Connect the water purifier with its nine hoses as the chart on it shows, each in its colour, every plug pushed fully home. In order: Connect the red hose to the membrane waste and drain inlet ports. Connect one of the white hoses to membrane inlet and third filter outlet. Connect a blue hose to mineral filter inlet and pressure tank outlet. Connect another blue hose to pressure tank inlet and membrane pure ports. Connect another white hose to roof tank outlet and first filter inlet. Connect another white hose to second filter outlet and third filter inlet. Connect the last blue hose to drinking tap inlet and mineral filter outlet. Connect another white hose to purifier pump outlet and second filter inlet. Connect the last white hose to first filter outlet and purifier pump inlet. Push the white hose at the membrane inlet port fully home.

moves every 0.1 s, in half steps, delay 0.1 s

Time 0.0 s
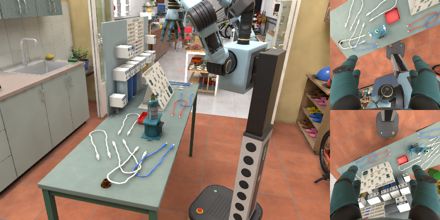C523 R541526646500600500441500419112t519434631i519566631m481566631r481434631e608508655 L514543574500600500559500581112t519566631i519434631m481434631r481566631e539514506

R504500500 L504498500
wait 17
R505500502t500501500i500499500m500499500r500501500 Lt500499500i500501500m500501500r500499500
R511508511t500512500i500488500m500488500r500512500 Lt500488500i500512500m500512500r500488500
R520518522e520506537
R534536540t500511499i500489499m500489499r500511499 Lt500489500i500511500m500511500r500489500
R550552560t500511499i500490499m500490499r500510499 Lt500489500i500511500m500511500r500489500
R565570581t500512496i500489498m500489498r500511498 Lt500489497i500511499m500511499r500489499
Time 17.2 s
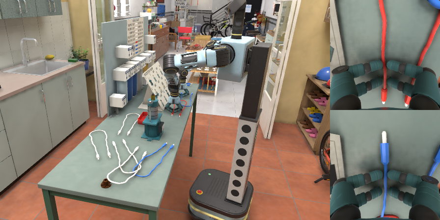C523 R542685741500600504600500492006t519489608i519511608m481512606r481487606e599581748 L523685661500600505599501485004t519510608i519489608m481488606r481511606e513582600

Rt500504501i500496501m500498503r500502503 Lt500496501i500504501m500502503r500498503
Rt500504501i500496501m500497503r500503503 Lt500496501m500502503r500498503
Rt500500501i500500501m500497502r500503502 Lt500501501i500499501m500503503r500497503
Rt500499500m500497502r500503502 Lm500503502r500497502
Ri500501500m500496502r500504502 Lt500500501m500498502r500501502
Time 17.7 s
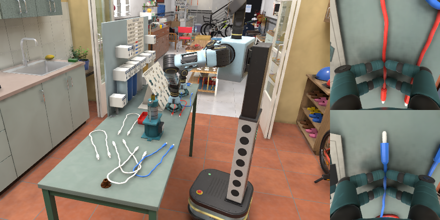C523 R542684741500600505600501492002t519492609i519509609m481509608r481491608e599581747 L523684661500600505599501485001t519507609i519490609m481491607r481508607e513582600

Rt500504498i500495497m500497499r500503499 Lt500494496i500509494m500506496r500494496
Rt500509493i500487490m500490492r500510492 Lt500489491i500516487m500514489r500487489
Rt500514489i500481483m500483485r500517485 Lt500487488i500520481m500518484r500482484
Rt500513488i500481482m500482484r500518484
Rm500483485r500517485 Lt500488490i500518483m500517486r500484486
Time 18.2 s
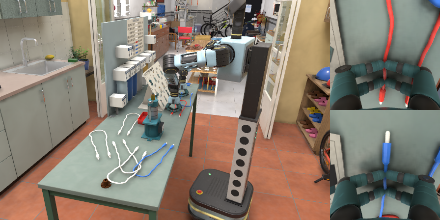C523 R541685741500600504600500492000t519493608i519508607m481507606r481493606e600581748 L523685661500600505599500485000t519506607i519492607m481492605r481507605e513583600

hold
R504508501 L501506496
R505498503 L501498494
R507488513 L500488484
R511478528 L498476466
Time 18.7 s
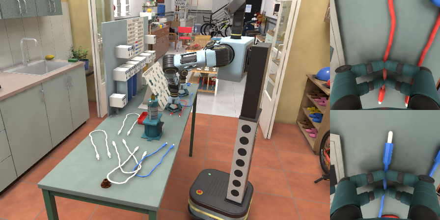C523 R542685742500600504600500492000t519493607i519508607m481507606r481492606e600581748 L523685661500600504599500485000t519506607i519492607m481492606r481507606e513582600

R513472544 L495472444
R516476560 L493478419e487488419
R518490566e516496508 L492486405e492494405
R516504560e509504502 L490494399e499508393
R510512543 L490502408e506510406
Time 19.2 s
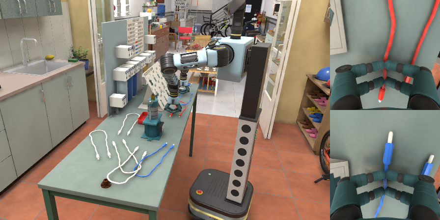C523 R544681753500600505600500492000t519493607i519508607m481507607r481492607e604579750 L521680647500600505599501485000t519506607i519492607m481492607r481507606e510579586

R508514523 L490512422
R504512509 L495516446
L498518467
Rt500510491i500483485m500485486r500515486 L501514485t500490492i500516486m500515487r500486487
Rt500502496i500493493m500495494r500506494 Lt500498497i500506494m500506495r500495495
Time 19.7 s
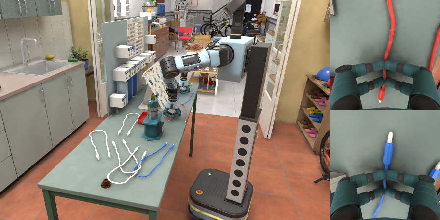C523 R545684757501600505600500492000t519493607i519508607m481507607r481492607e605580750 L520683634500600505599500485000t519506607i519492607m481492607r481507606e512581572

Rt500492501i500506501m500507501r500494501 Lt500509501i500494500m500494501r500507501
Rt500488502i500511502m500512502r500489502 Lt500512502i500489502m500489503r500512503
Rt500488502i500513502m500513502r500488502 Lt500512502i500488502m500488502r500513502
Rt500493501i500508501m500508502r500492502 Lt500506501i500492502r500508502
Rt500498501m500503501r500497501 Li500497501m500497501
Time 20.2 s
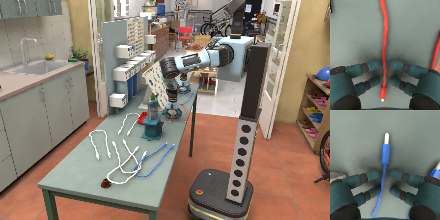C523 R545684757501600505600500492021t519481609i519518609m481518609r481482609e605580750 L520684634500600505599500485020t519519609i519482609m481482609r481518609e512581572

Rt500501500i500500501 Lr500500501
Rt500501500i500499500 Lm500501500r500499500
hold
R502494500 L501494498
R502482500 L501484498
R502458500 L502458500
R501428498 L502428500
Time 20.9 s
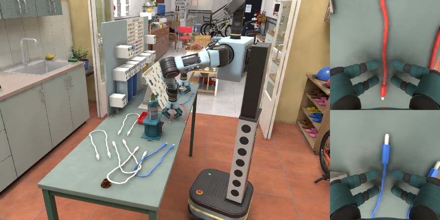C523 R545682758500600505600500492022t519481609i519519609m481520609r481481609e605580751 L520682634500600505599500485022t519519609i519481609m481481609r481519609e512581571

R501402498 L500402500e499448469
R501384498 L502386500e501444471
R502390500 L502392500e503448470
R502412500 L502414500e503460479
R501444498 L501444498e503476487
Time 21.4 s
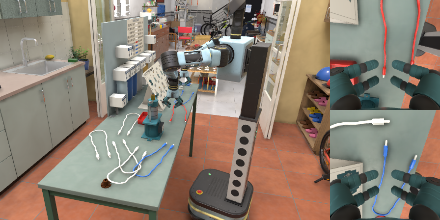C523 R545661758500600505600501492022t519481609i519519609m481520609r481481609e612570754 L520661634500600505599501485022t519519609i519481609m481481609r481519609e512571565

R501470498 Le501486494
hold
hold
hold
R501486498500504500500 L502486501500504498500
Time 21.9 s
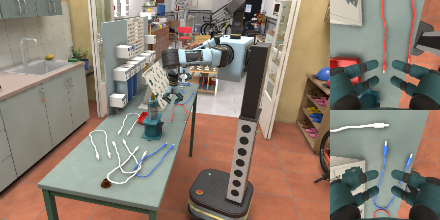C523 R545656758500600505600500492022t519481609i519519609m481520609r481481609e614567755 L520656634500600505599500485022t519519609i519481609m481481609r481519609e512568563

R503470497500508500500 L499472506500510500500
R504446493500518500500e511476502 L496450517500524500500
R505422488498530500500e515468503 L493434530500538500500
R508394484498546500500e523458503 L489414548498556500500
R511372479498560500500e527456502 L486400561498570500500
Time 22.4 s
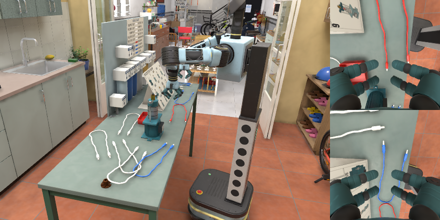C523 R546646756501600504598500480022t519481609i519519609m481519609r481481609e616564755 L519648638501600505595500470022t519519609i519481609m481481609r481519609e512564564

R513356476498570500500e529452499 L483392574498580500500
R516350472496578499500 L482392580498586500500
R515346470496582499500 L481392583500588500500
R515346470496582499500 L481392583500590500500
R515348470496582501500e510454491 L479392585500592502500e505464581
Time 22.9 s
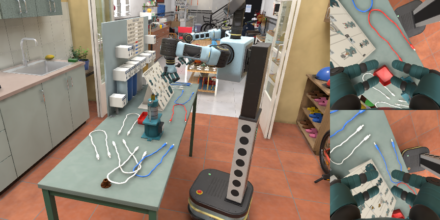C523 R548616751501600502574501432022t519481609i519519609m481519609r481481609e624554756 L514625654503600502561500421022t519519609i519481609m481481609r481519609e511556576

R515354470498578500500e505452488 L479392585500592502500e510464586
R514368472498570500500e501454487 L481392585500592502500e515466589
R513388476498560500500e497462486 L481392583500590502500e520470590
R510416481498546499500 L481392583501590504500e526472592
R507442486498532499500 L480396581501588504500e533476593
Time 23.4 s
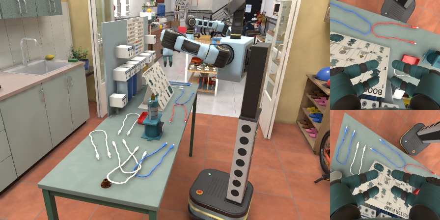C523 R551588746499600501530501405022t519481609i519519609m481519609r481481609e627545754 L510602672503600500498500400022t519519609i519481609m481481609r481519609e513548594

R504466491 L482406572503578503500e536476588
R501484496500508500500 L486422561503566503500
R501494496 L488440544503550503500
L492460529501536504500
L495476514501520504500
